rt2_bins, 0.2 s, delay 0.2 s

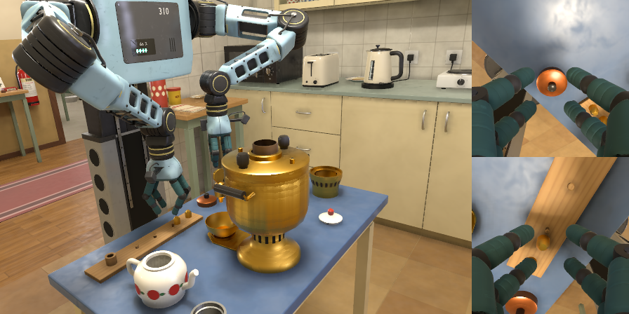R 234 -110 69, 0 0 -100, -86 -50 0, 28, tips 19 -22 131, 19 22 131, -19 22 131, -19 -22 131. L 232 97 131, 0 0 -100, 77 -64 0, 28, tips 19 22 131, 19 -22 131, -19 -22 131, -19 22 131. Base. Camera 910 -619 476, -62 72 -33, 77 64 -6

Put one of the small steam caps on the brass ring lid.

0 132 130 116 128 128 128 191 128 128 128 128 128 128 128 128 128 128 128 128 128 128 128 128 128 128 192 128 128 128 128 128 128 128 128 128 128 128 128 128 128 128
